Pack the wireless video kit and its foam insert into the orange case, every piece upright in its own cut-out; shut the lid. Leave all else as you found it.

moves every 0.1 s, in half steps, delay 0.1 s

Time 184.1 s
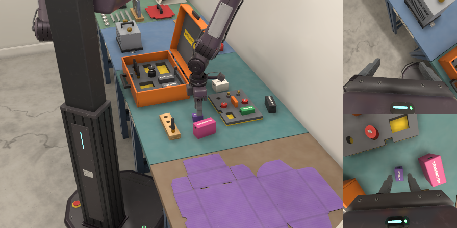C534 R521745612500600500511500401042e552607594 L383716740514594531591500459110e378665642

hold
hold
hold
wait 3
R498508500
R498516501
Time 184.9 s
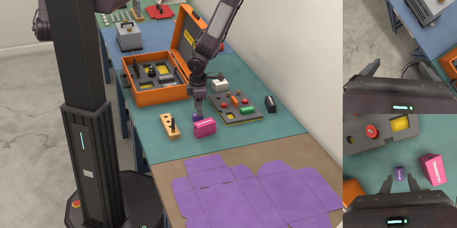C534 R521745613500600500511500401042e552607594 L383716740514594531591500459110e378665642

R498522501
R498524500
R498520500e502520519
R498514500e501514515
R498508501
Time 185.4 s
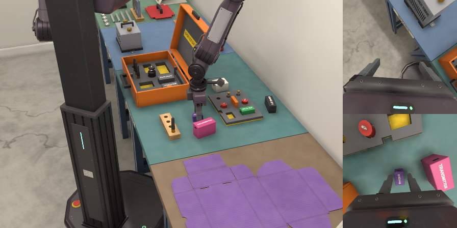C534 R521751613500600501511501401042e552613598 L383716740514594531591500459110e378665641

R497502495498500500500
hold
R498498501500500498460
R498498500500500498460
R496498499500500500460
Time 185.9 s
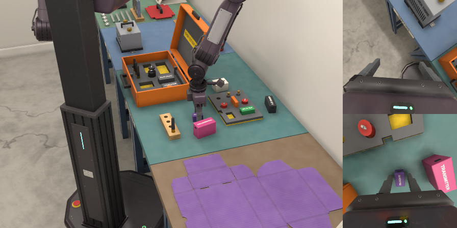C534 R521752613501600500511500401042e552613598 L383716740514594531591500459110e377665641

hold
R498498500500500500473
hold
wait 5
R498488500500506500500
R500476500500514500500
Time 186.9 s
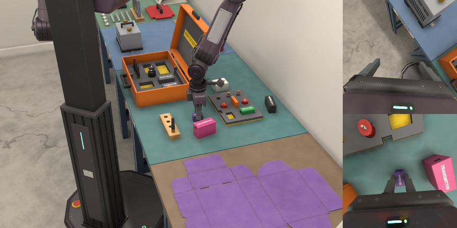C534 R521752613500600500511500401025e552613598 L383716740514594531591500459110e377665641

R504472499500524500500
R511474498500532500500
R521478499500536500500
R527480500500534500500
R533484500500534500500
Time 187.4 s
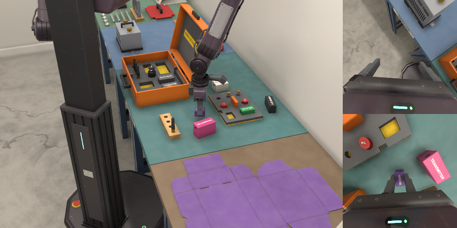C534 R524745613500600500487500401025e552607594 L383716740514594531591500459110e377665641

R541488502500536498500
R544492498500534498500
R543496500500534500500
R545498501500536500500
R545498501500536500500
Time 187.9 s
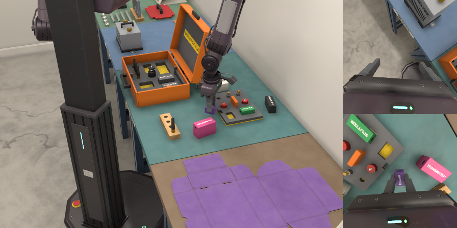C534 R535743613500600500455500410025e552602592 L383716740514594531591500459110e377665641

R541498500500534500500
R537498501500534500500
R533498500500534498500
R531498499500534498500
R527498500500534500500
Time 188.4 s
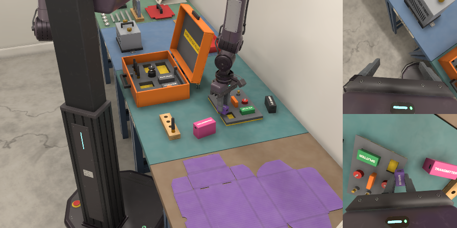C534 R548743613500600500426500433025e552601592 L383716740514594531591500459110e377665641

R523498499500534500500
R516500500500536500500
R515500499500536500500
R508500500500534500500
R504500499500532498500
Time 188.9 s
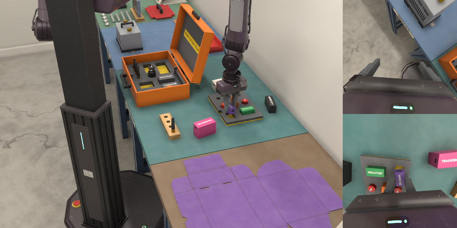C534 R554743613500600500408500461025e552601592 L383716740514594531591500459110e377665641

R500500498500520498500
hold
hold
hold
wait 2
R496502499
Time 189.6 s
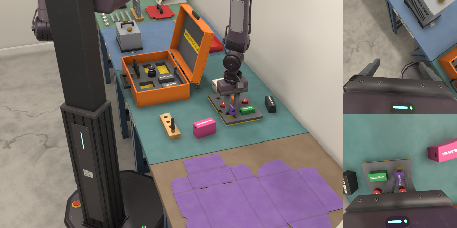C534 R554743613501600500404501472025e552601592 L383716740514594531591500459110e377665641

R494506499
R497512497500500502500
R499516498
R498518500
R496520501
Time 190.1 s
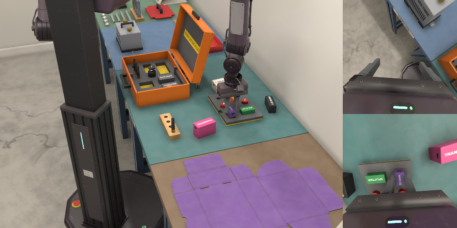C534 R554747613499600500404499472025e552605594 L383716740514594531591500459110e377665641

R498516500500500498500
R498512500
R499506498
hold
hold
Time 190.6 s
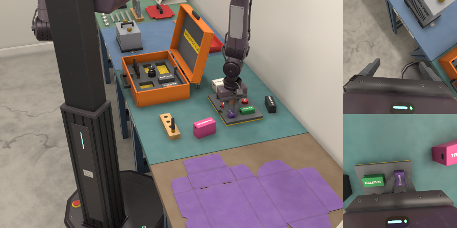C534 R554750613500600500404500472025e552607595 L383716740514594531591500459110e377665641

R498500500500500500510
hold
hold
hold
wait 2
R496480499
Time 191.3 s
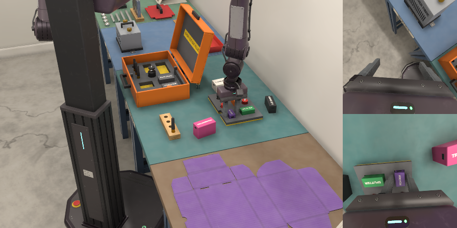C534 R554750613500600500404500472035e552607595 L383716740514594531591500459110e377665641

R495460497500500500540
R488444489502496500540
R475442477502494500540
R451458457500492500533
R430480440500488500500
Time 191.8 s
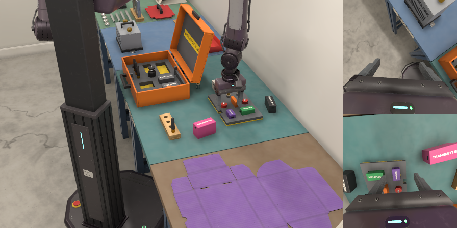C534 R550739610500600500405500469085e551597590 L383716740514594531591500459110e377665641

R424494432500486500500
R426498433500488500500
R434498441500488500500
R445500454500488500500
R460502468500488500500
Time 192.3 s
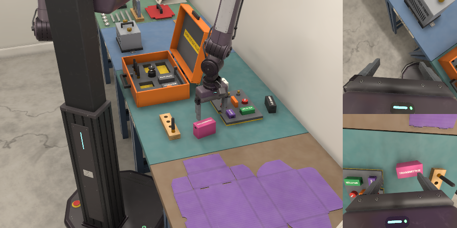C534 R530738592500600500410500457096e550595588 L383716740514594531591500459110e377665641

R474502479500488500500
R486502488500492500500
hold
hold
hold
hold
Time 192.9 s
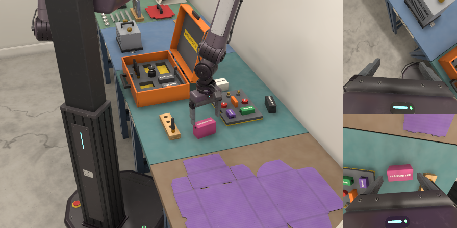C534 R527738589500600500412500452096e550596588 L383716740514594531591500459110e377665641

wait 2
R496504499
R496512501500502500500
R496522501
R496530499
R496534499
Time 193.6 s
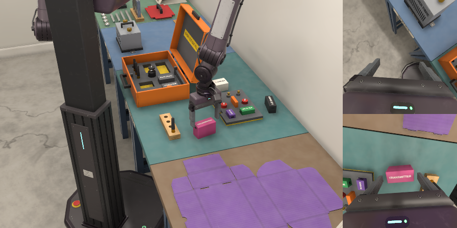C534 R526742589500600500412500453096e551599589 L383716740514594531591500459110e377665641

R498532500
R498526500
R498518500e503522515
R498508500e503514513
R500502502e500506502
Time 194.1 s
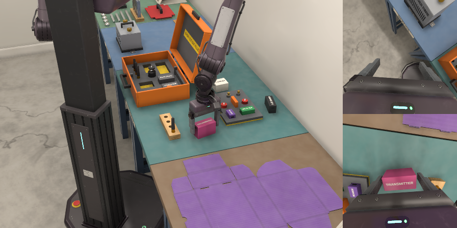C534 R527749590500600500412500453096e551608593 L383716740514594531591500459110e378665642

hold
R497498497500500500460
R498498500500500498460
R498498500500500498460
hold
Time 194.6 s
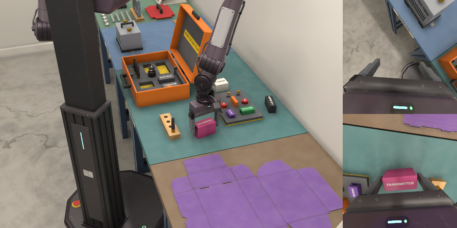C534 R526749589500600500412500453096e551608592 L383716740514594531591500459110e378665642

R498498500500500500460
R498498500500500500460
R498498500500500500490
R498498500500500500490
R498498500500500500490
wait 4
R498478500500494500500
R495456503500486500500
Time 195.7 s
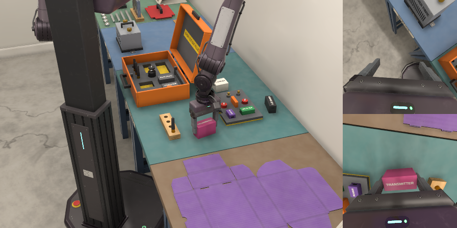C534 R526749589500600500412500453080e551608592 L383716740514594531591500459110e378665642

R491436512500480500500
R484422525500474500500
R472422549500472500500
R462434571500472500500
R455454586500472500500
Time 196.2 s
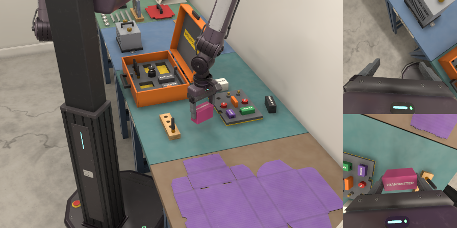C534 R523733596500600500423500436080e549592586 L383716740514594531591500459110e378665642

R453470594500472500500
R450484597500472500500
R449494599502474500500
R447498598502474500500
R447498598500472500500
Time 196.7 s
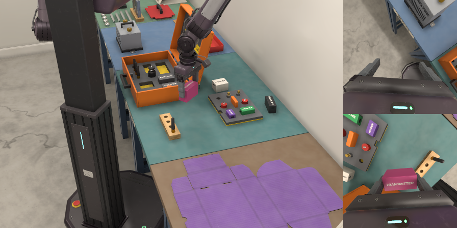C534 R511725621500600500443500418080e551597589 L383716740514594531591500459110e378665641

R447496598500472500500e510580577
R450496597500472500500
R450498597500472498500
R448498595500472500500
R448498595500472500500
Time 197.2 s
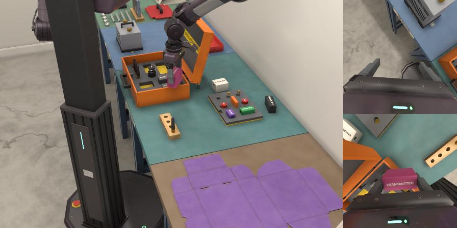C534 R497725649500600500467500406080e553618610 L383716740514594531591500459110e377665641

R448498596500472500500
R448498596500472500500e463544612
R450496597500472500500e457532609
R450498595500472498500e453524602
R448498595500472500500
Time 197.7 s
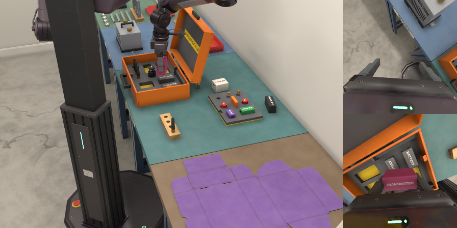C534 R482725678500600500496500400080e542634645 L383716740514594531591500459110e378665641

R450496597500474500500
R450496597502472500500
R451500593502472500500
R454508588502474500500
R472532557500482500500
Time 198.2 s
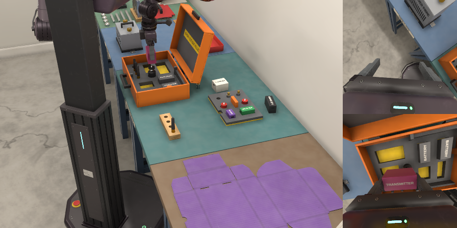C534 R470726703500600500519500402080e529635664 L383716741514594531591500459110e378665641

R489556522500492500500
R500554500502498500500
R503536495
R503518495
hold
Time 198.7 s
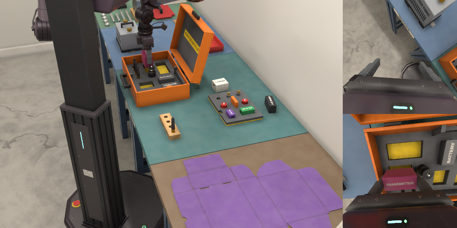C534 R466737711500600500528500404080e520639668 L383716740514594531591500459110e378665641

hold
hold
hold
hold
R503496497
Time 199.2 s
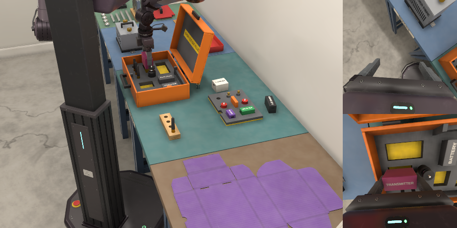C534 R466738711500600500528500404080e520639668 L382716741514594531591500459110e378665641

hold
R501498496
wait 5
R500502498
R500506498
R500514498
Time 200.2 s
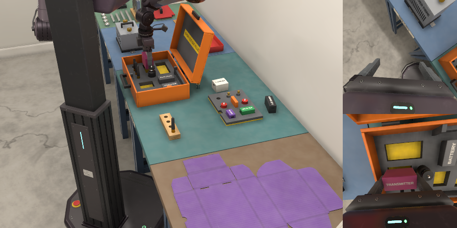C534 R466738710500600500528500404080e520639668 L382716741514594531591500459110e378665641

R500520498
R500524498
R500526498
R499522498
R500514498
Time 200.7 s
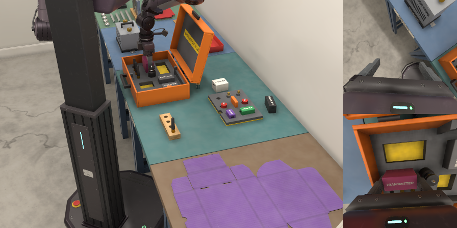C534 R466744711500600500528500404080e518641668 L382716741514594531591500459110e378665641

R500506498
hold
hold
R501502496500500500510
hold
hold
